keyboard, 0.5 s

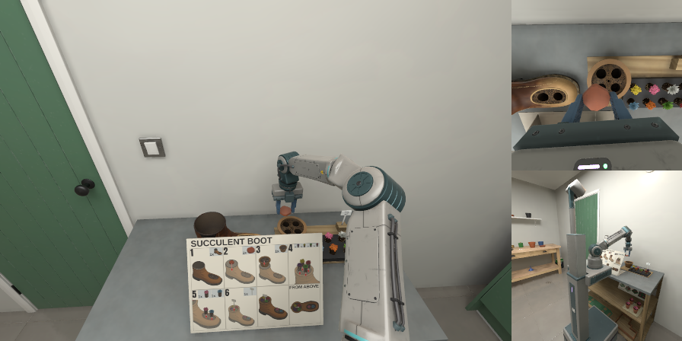R 120 642 686, 1 100 0, 99 -1 13, 49. Base. Camera 822, 0 55 84, 100 0 0

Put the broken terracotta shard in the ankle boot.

> a115 r30 s24 x8
